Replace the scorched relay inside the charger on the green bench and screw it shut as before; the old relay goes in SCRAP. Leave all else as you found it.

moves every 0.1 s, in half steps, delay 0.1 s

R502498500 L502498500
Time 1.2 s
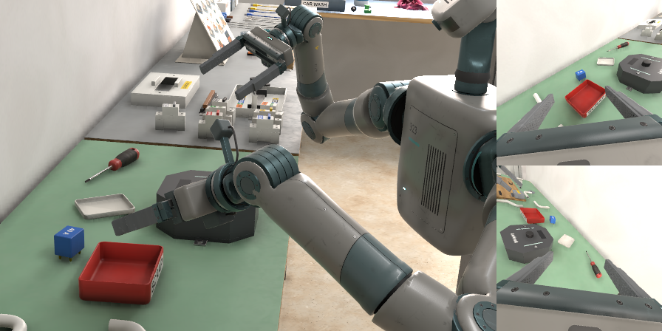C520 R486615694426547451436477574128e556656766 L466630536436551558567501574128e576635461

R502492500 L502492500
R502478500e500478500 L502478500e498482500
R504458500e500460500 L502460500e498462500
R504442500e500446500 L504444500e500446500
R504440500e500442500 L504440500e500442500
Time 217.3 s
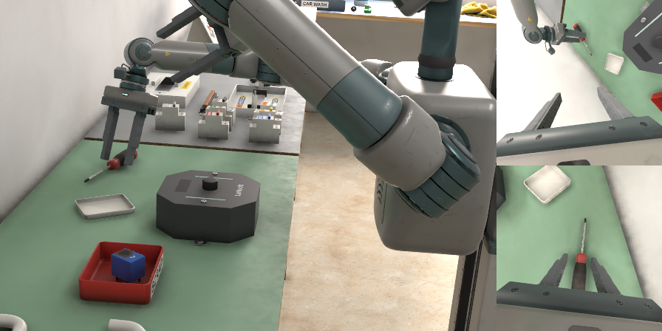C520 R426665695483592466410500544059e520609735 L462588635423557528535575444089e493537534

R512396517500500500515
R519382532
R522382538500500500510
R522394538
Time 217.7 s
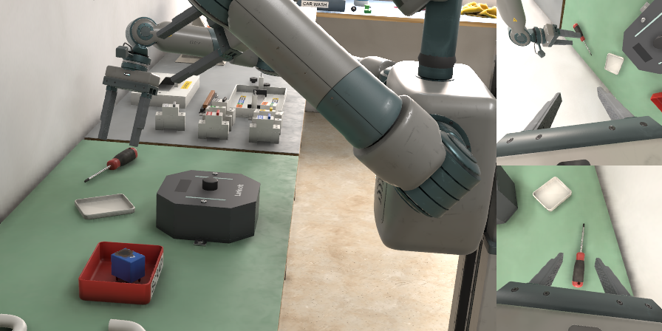C520 R428648699483592465410500544089e522601736 L462588634423557528535575444089e493537534

R517420528
R512452515
R507478505
hold
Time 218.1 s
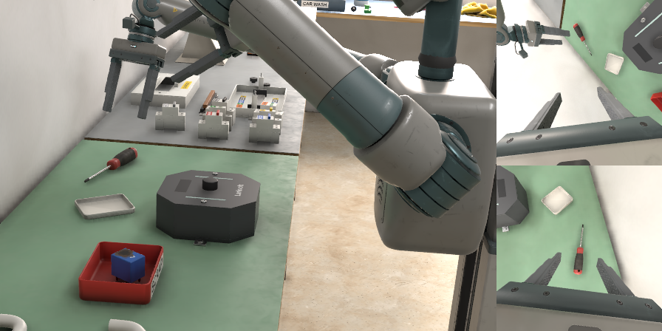C520 R430638702483592465410500544089e523597737 L462588634423557528535575444089e493537534

hold
hold
hold
hold
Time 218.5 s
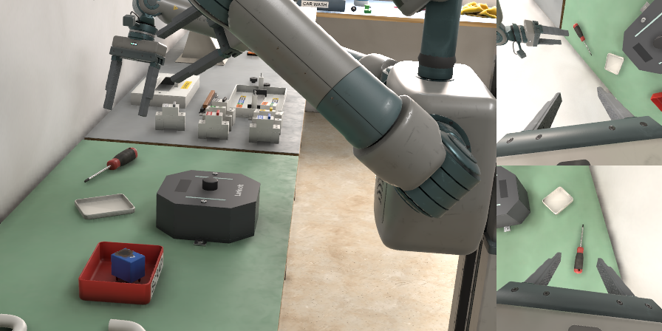C520 R430638703483592465410500544089e523597737 L462588635423557528535575444089e493537534

hold
hold
hold
hold
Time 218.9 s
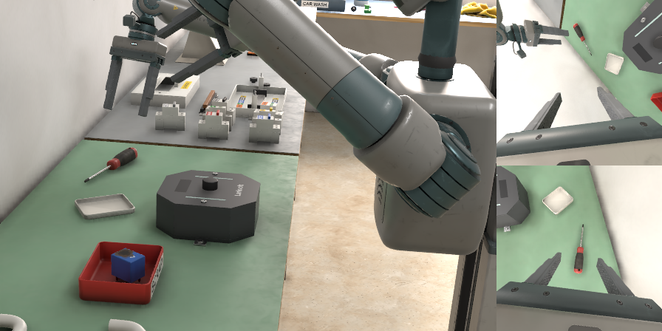C520 R430638703483592465410500544089e523597737 L462588635423557528535575444089e493537534

done
